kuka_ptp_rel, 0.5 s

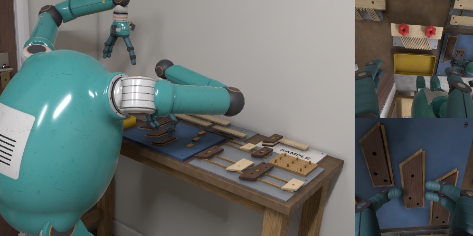R joints 92 48 -60 121 84 -98 1, 394 -68 14, 0 2 -100, 2 100 2, 42, tips 0 -30 130, 12 29 131, -12 29 131. L joints 123 74 -65 106 -65 106 -25, 439 198 237, 0 0 -100, 0 -100 0, 126, tips 0 75 145, 12 -74 147, -12 -74 147. Torso joints 415. Base. Camera -848 -1065 640, 75 56 -34, 61 -79 5

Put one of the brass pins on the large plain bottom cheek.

R: PTP_REL {A1 2.57, A2 0.43, A3 2.25, A4 -0.19, A5 3.71, A6 -2.04, A7 0.48}
R: GRIP(42.4)
